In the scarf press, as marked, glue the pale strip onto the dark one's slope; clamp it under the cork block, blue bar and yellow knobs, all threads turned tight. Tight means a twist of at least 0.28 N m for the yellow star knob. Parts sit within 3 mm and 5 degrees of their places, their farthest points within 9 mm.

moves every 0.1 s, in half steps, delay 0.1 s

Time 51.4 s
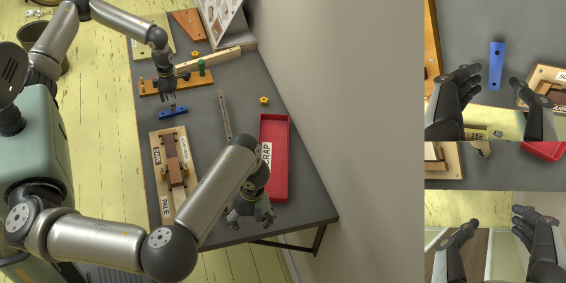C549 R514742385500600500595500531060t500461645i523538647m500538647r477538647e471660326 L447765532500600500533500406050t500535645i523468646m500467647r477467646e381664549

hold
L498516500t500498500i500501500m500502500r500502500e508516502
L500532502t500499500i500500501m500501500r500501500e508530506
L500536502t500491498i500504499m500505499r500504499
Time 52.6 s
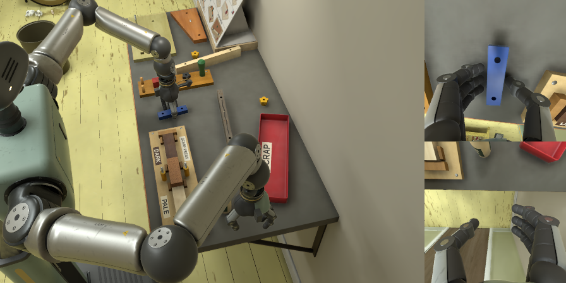C549 R514742385500600500595500531060t500461645i523538647m500538647r477538647e471660326 L447776533500600500532500405039t500528645i523472646m500472647r477471646e382673551

Lt500496500i500505500m500506500r500505500
Lt500493500i500509500m500509500r500509500
Lt500496500i500505500m500505500r500510500
Lt500496500i500505500m500506500r500505500
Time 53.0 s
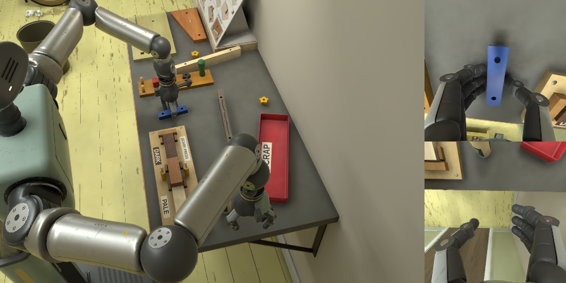C549 R514742385500600500595500531060t500461645i523538647m500538647r477538647e471660326 L447776533500600500532500405030t500525645i523477647m500477647r477477647e382673551

Lt500501500i500501500m500501500r500501500
Lt500489496i500506498m500506498r500504498
Lt500477491i500511496m500511496r500510496
L498494498t500469485i500516494m500516494r500515494
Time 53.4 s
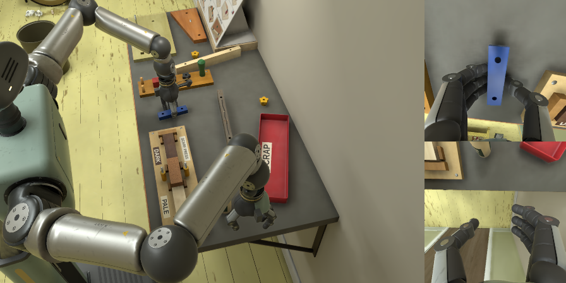C549 R514742385500600500595500531060t500461645i523538647m500538647r477538647e471660326 L447776533500600500532500405026t500523644i523479646m500480647r477480646e382673551

L498478498t500471487
L498458498500498500500i500516495m500517494r500516495
L500430490500488500500
L503408474500476500500t500473487
